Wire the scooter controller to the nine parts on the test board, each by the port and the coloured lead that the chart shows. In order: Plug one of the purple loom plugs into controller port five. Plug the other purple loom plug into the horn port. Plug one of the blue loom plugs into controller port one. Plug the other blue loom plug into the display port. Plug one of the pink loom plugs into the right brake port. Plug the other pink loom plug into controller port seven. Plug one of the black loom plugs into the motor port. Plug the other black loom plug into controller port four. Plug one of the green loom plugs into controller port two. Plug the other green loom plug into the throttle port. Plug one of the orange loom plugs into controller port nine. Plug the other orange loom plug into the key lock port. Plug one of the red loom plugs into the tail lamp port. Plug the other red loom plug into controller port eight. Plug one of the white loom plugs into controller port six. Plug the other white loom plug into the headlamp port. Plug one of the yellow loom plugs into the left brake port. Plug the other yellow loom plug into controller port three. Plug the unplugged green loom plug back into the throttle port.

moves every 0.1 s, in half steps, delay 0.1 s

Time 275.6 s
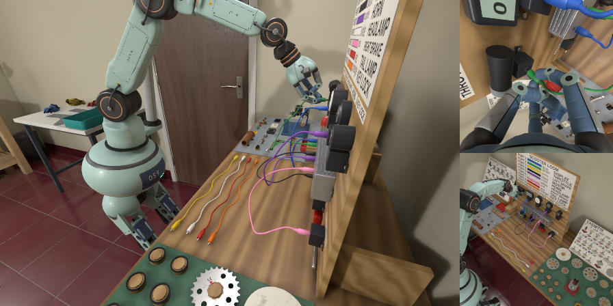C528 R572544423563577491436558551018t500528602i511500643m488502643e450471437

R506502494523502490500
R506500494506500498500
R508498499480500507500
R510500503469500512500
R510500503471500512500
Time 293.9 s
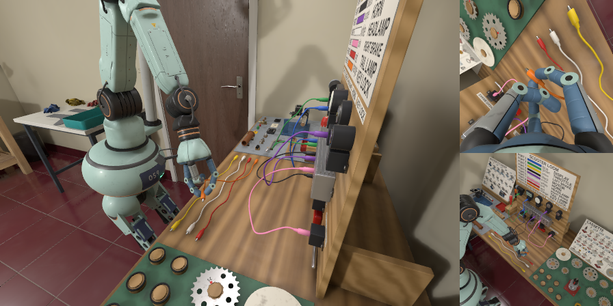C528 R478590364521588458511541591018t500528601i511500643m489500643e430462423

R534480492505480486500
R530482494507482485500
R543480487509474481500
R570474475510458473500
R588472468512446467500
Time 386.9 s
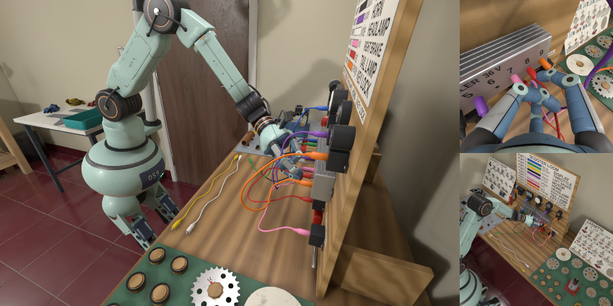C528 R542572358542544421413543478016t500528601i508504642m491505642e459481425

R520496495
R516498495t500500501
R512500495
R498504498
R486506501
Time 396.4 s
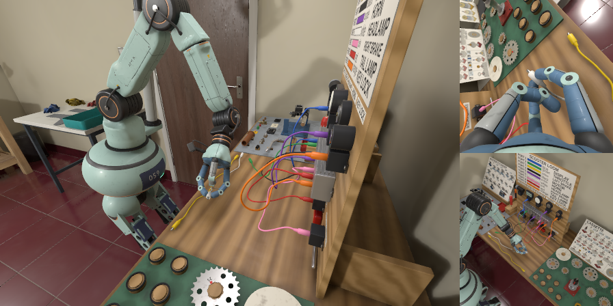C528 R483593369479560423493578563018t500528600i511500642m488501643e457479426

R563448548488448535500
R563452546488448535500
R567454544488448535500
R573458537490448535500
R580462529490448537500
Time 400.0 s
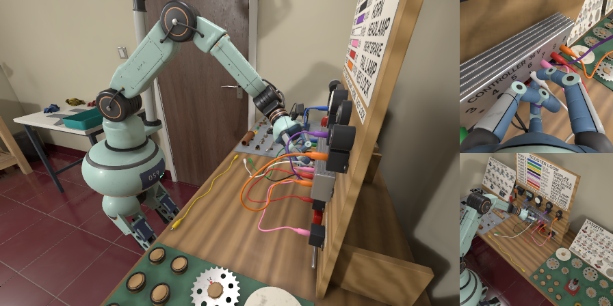C528 R550573372531546417410541489018t500527601i511502643m489504643e466486433

Ri508505499m492505499
hold
Ri508505499m492505499
Ri510505499m491504499
Ri503503502m498502502
Rt500501501i499502504m502500504
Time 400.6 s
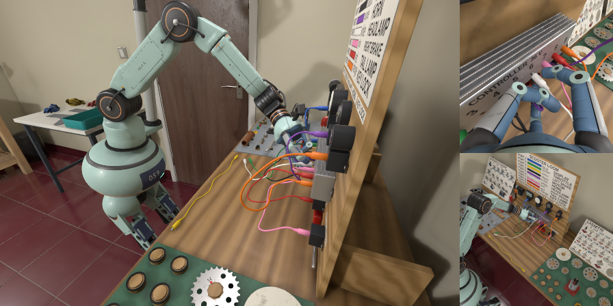C528 R550573371531546417410541489031t500528600i519508641m480509642e466486432

Rt500501502i494499503m506498503
Ri495500503m504499503
hold
hold
hold
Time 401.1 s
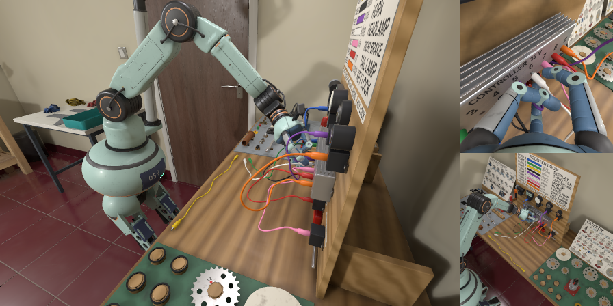C528 R550573371531546417410541489030t500529602i517510646m483510647e466486432

hold
R484498507498488496500
R469496516498476494500
R473496514498480496500
hold
hold
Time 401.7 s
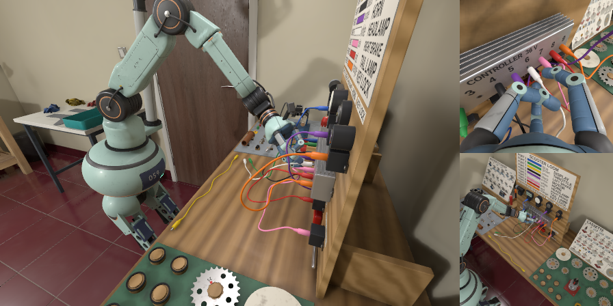C528 R546572374543543421413544477029t500529602i517510646m483510647e461481432

R502502500
hold
hold
hold
Ri490494499m509495500
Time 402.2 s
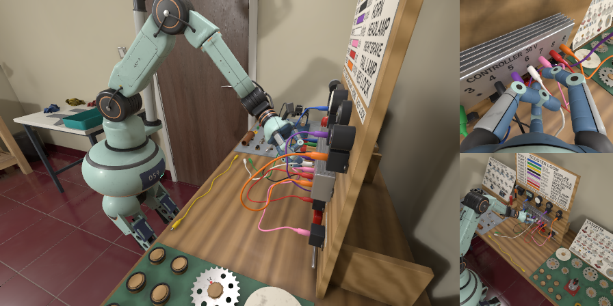C528 R546572374543543421413543477029t500529602i517510646m483510647e461481432

Ri483490490m518490490
Ri483490490m518490490
Ri484490488m517490488
Ri483492488m518492488
Ri482493488m518494488
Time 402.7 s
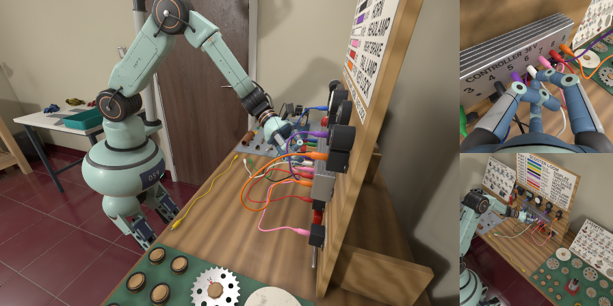C528 R546572374543543421413543477015t500529602i508502642m491503643e461481432

Rt500500499i482495488
Rt500499498m518496488
hold
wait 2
R508500495
R514502493
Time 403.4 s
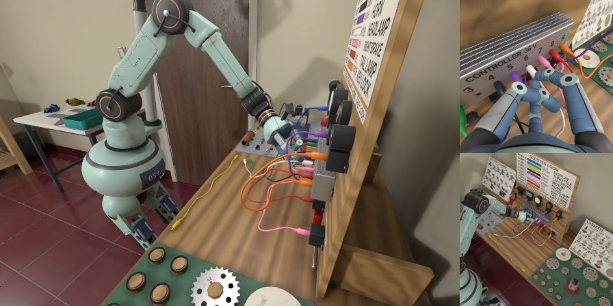C528 R546572374542543421413543477014t500528600i508501642m491501643e461481432

R522500493
R526498492
R527498490
R526500492
R526498492
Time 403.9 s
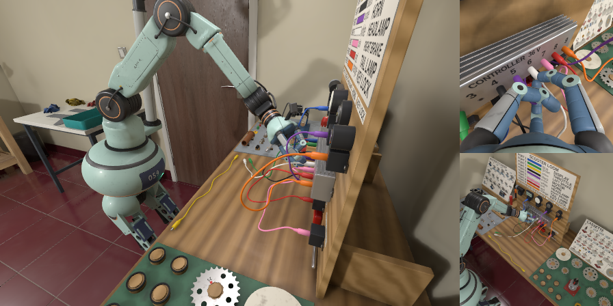C528 R548572373542544420413543478017t500527601i508507643m491507643e462483432

R524498492
R520498493
R514500493
R500504496t500501501
R484508499
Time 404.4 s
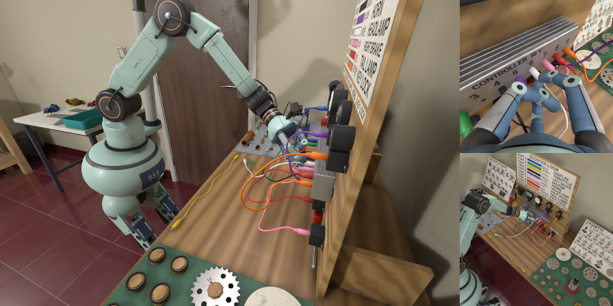C528 R549572373542544420412543478018t500528600i508508643m491508643e462483432

R486506501
hold
R498500502t500500501
Rt500500499
Ri502502500m498503500
Ri508505499m492505499
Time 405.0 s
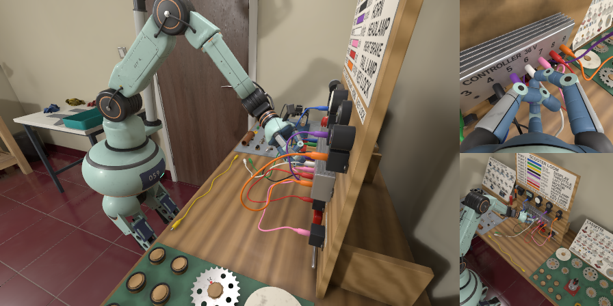C528 R547573373543543421413543477014t500529601i508500642m492500642e461482432

hold
Rt500500501i508505499m491505499
Ri508506503m493505503
Rt500500502i503505505m497504505
Ri499503504m502502504
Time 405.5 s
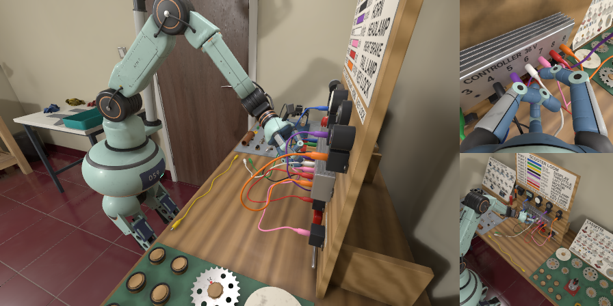C528 R547573373543543421413543477029t500529601i518507642m482507642e461481432

Ri498502503m502501503
hold
hold
Ri500500501
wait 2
R487490517
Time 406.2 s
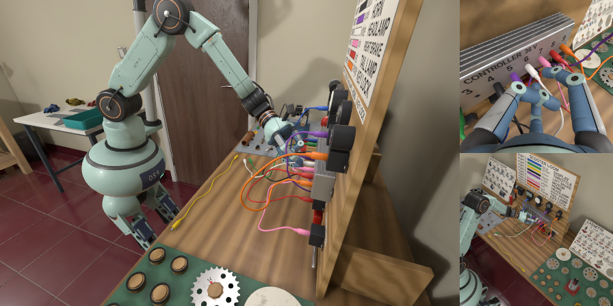C528 R547573373543543421413543477029t500529603i517510647m483509646e461481432

R472480536
R449472552502498504500
R430468557505492508500
R411472550511480515500
R404484537520468523500
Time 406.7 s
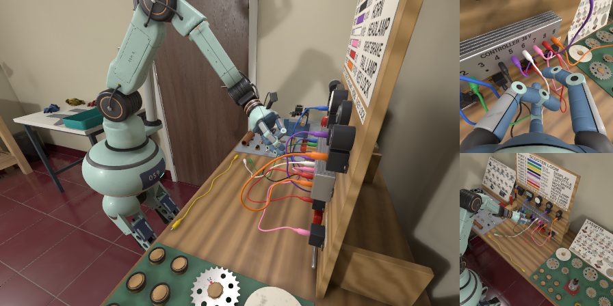C528 R534566385545547424413541473029t500529603i517510647m483509646e452472436

R410496530526460524500
R430508533528456524500
R463516547528450524500
R494520557526448522500
R508518556521452517500
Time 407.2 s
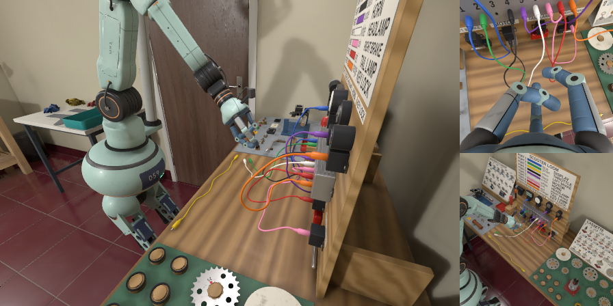C528 R518568397556571458421531447029t500529603i517510647m483509646e427459436

R513514547519456511500
R511514543519460511500
R505518550521454515500
R502524560525444516500
R494532563529438518500
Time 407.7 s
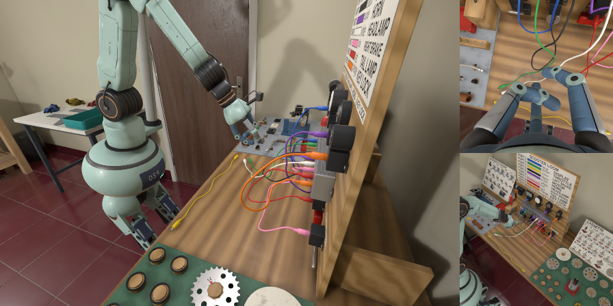C528 R520573412556583496445534424029t500529603i517510647m483509646e427459435

R486540561531436520500
R480546554533440518500
R475552550535440518500
R479556544537442518500
R483560539537446518500
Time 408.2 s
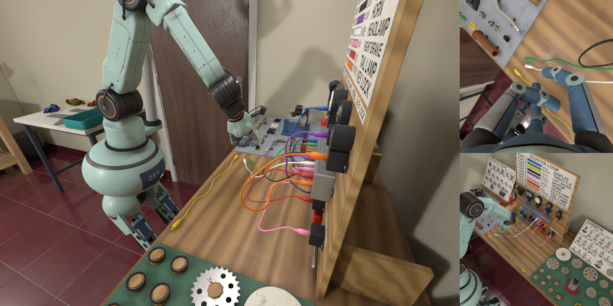C528 R515586429528584547484552416029t500529603i517510647m483509646e441467426

R490570537535452516500
R498576532529464514500
R504572526521476511500
R509558515510490505500
R507536508
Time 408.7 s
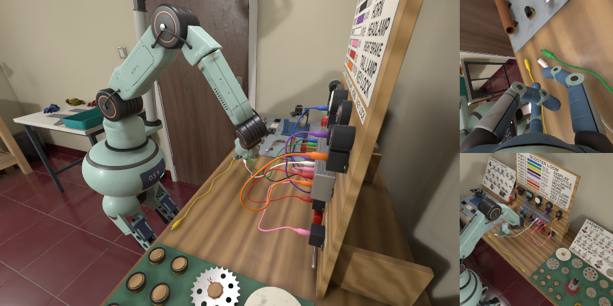C528 R513604439497570571503571430029t500529603i517510647m483509646e464490416

hold
hold
R490494495500498500500
R475492492
R464500508500496500500
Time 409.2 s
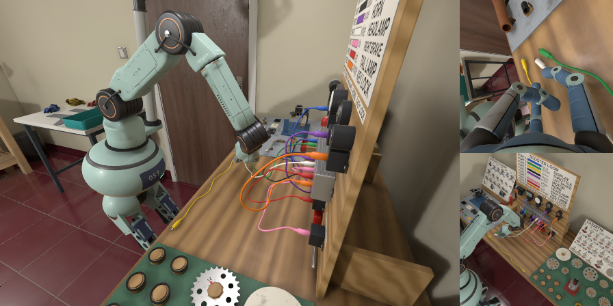C528 R512607439497569572504572431029t500529603i517510647m483509646e466494415

R464510531
R477518542500496500500
R497518538498496500500
R518514523
R531508510500498500500
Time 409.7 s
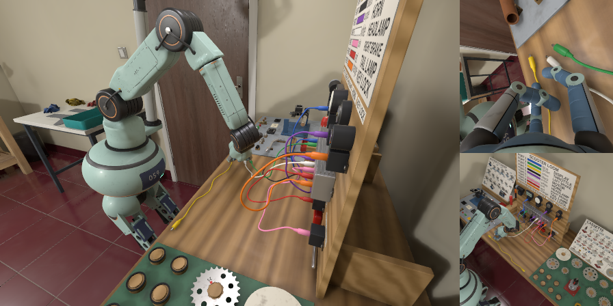C528 R507610447494570571506571430029t500529603i517510647m483509646e466492418

R534502504
R534502502
R522510502
R510516501
R498514500
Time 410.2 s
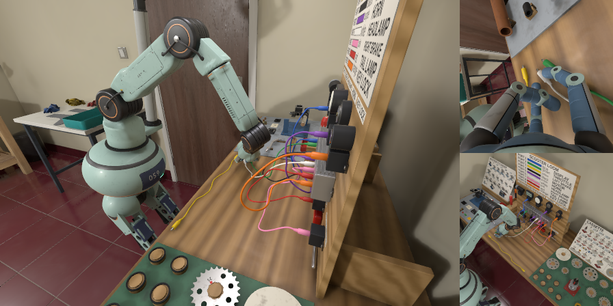C528 R514612448494570571506572430029t500529603i517510647m483509646e470497419

R492508499500500500500
R488502499500492500500
R486500499500486500500
R488500499500482500500
R490502499500482500500
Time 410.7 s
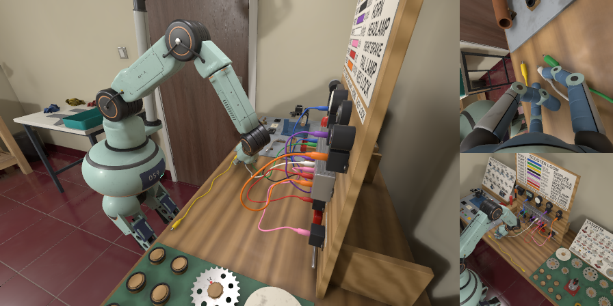C528 R512613447489570571511572431029t500529603i517510647m483509646e471498419

R494506498
R500512500
R502516500
R502516500500498500500
R502510500i499500500
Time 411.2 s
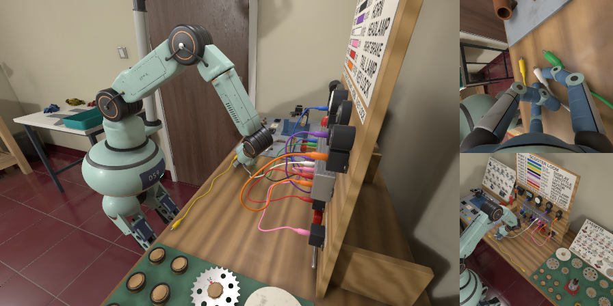C528 R511616447484570570515572432028t500529603i517508646m483509646e473501419

Ri500503501m501502501
Ri500506502m503506502
Ri501509503m503508503
Ri502512503m504511502
Ri502514503m503513502
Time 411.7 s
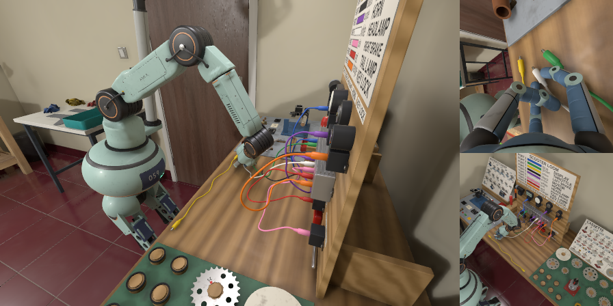C528 R511616447484570570516572432027t500529603i516507647m484507647e473502419

Ri503515502m502515501
Ri485498496m516498495
Ri482494492m519493491
Ri483494493m516493492
Ri487499495m512498494
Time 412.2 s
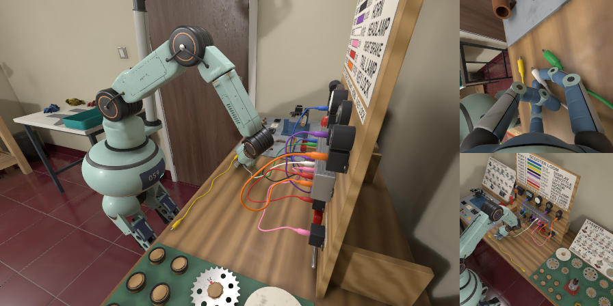C528 R511617447484570570516572432021t500529603i513506646m489506646e473502419

Ri488501496m512500495
Ri488502496m512501495
hold
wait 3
Ri485494493m515492490
Ri482492489m518491489
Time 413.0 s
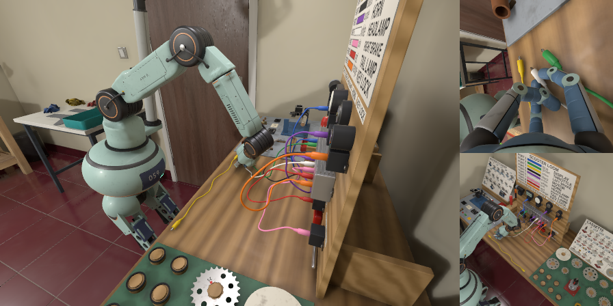C528 R511617447484570570516572432020t500529603i513505646m489505646e473502419

hold
Ri482496490m517496491
Ri482499491m516499492
hold
Rt500500499
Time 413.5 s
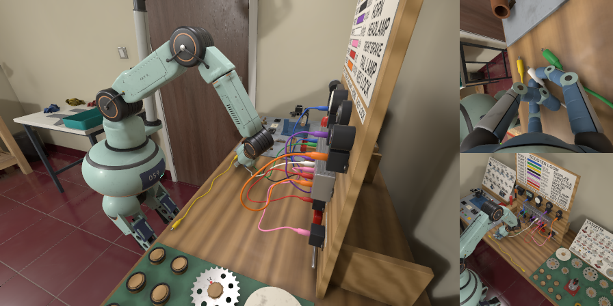C528 R511617447484570570516572432018t500529603i513500645m490500644e473502419

hold
hold
R502484494
R505466486500502500500
R512444475500508502500
R518428465502516504500
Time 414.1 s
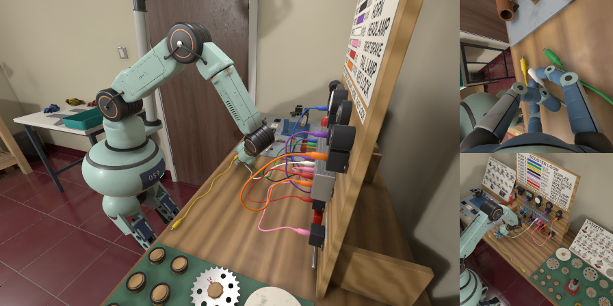C528 R512612445485570570515572432018t500529602i513500645m490500644e472500419

R523414456502534506500
R527412452503552508500
R525416452505562508500
R523422454507566510500
R523428452507568510500
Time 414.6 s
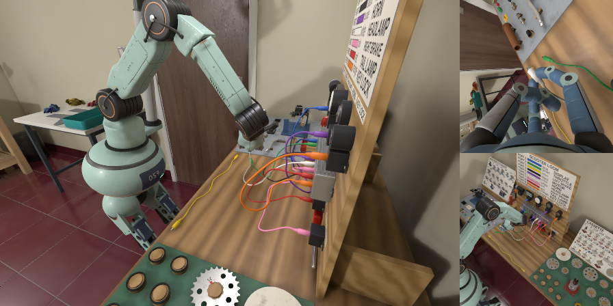C528 R519589433512567573481574435018t500528602i513500645m490500644e459486415

R523432450505568510500
R523434448505568510500
R522434444505570512500
R522438442505568512500
R522438442505568510500
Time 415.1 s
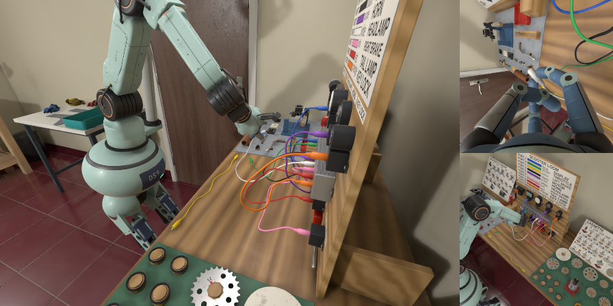C528 R526570418549567556440572466018t500529602i513500645m490500644e443471418

R518440439505568510500
R516444437503568510500
R520448435503568512500
R526452434503568512500
R536458433503562510500
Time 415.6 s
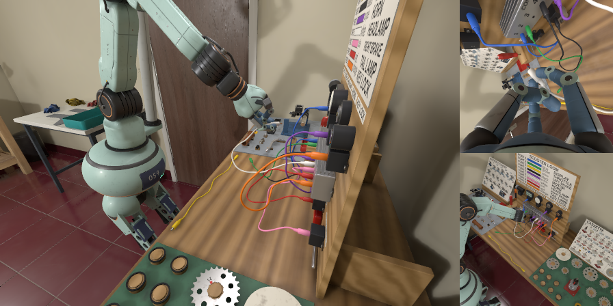C528 R531554399568571520427566514018t500528602i513500645m490500644e430462426

R548458433503554508500
R558464438500540506500
R562468440500528504500
R553480456
R542490473
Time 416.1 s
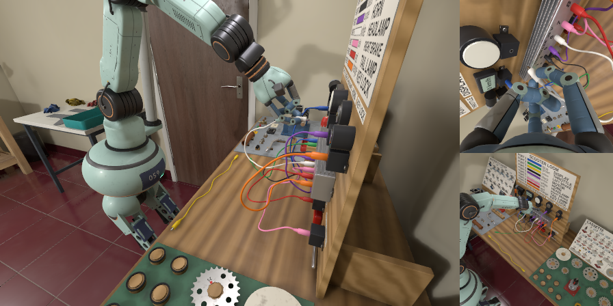C528 R545544381567574496435562543018t500529602i513500645m490500644e433463426

R523496486498502500500
hold
hold
hold
hold
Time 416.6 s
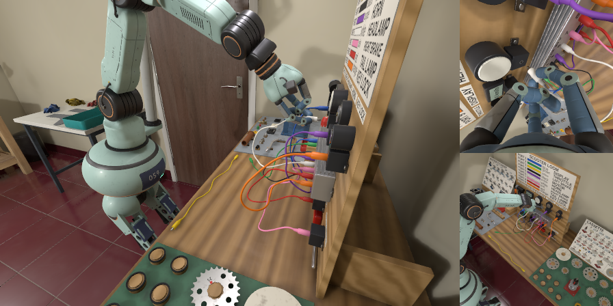C528 R549543378567574495435562544018t500528602i513500645m490500644e437466423

hold
hold
hold
hold
R512498495500498500500
R522496493
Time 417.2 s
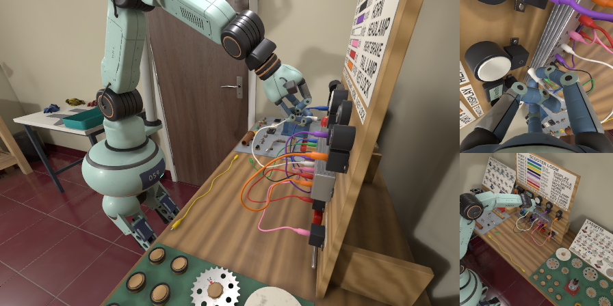C528 R549543378567574495435562543018t500529602i513500645m490500644e437466423

R520500495
R514502499
R510500497
R508498495
R506500498
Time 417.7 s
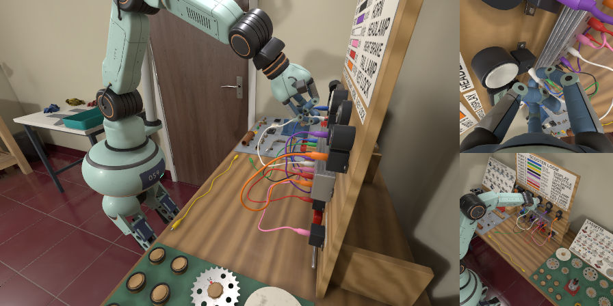C528 R554543377567574495435562543018t500529602i512501645m489500644e440468422

hold
hold
R504500498
hold
hold
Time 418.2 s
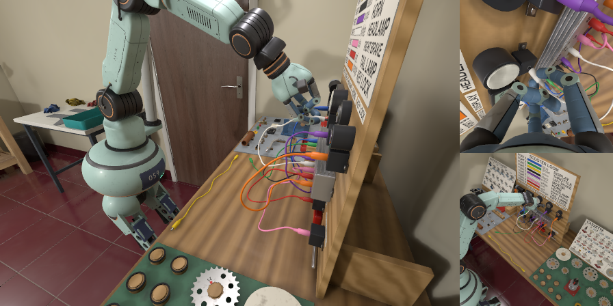C528 R554543377567574495435562543019t500529602i512502645m489501644e441468422

hold
hold
R504502498516500493500
R506502496525500490500
R508500493506500498500
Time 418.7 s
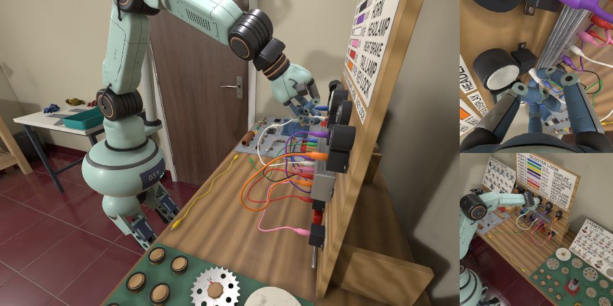C528 R554543377569572500436561548019t500529602i512502645m489501644e441469421

R508500497478500507500
R510500501467500514500
R510500501471500512500
R506500498494500502500
R504502496518500493500
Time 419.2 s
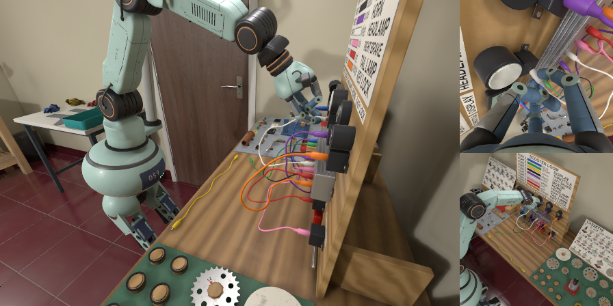C528 R555542377564576489432563537019t500529602i512504645m489502645e442469423

R504502494517500491500
hold
hold
hold
hold
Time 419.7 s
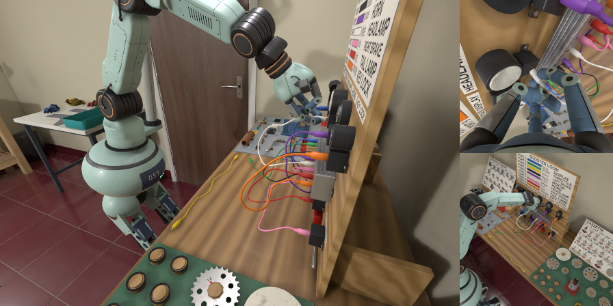C528 R555542377567574495435562543019t500529602i512503645m489502645e441469421

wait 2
Ri509505500m492505499
Rt500500501i508505499
Ri509505499m492505499
Ri507504500m491505500
Ri501502502m498503502
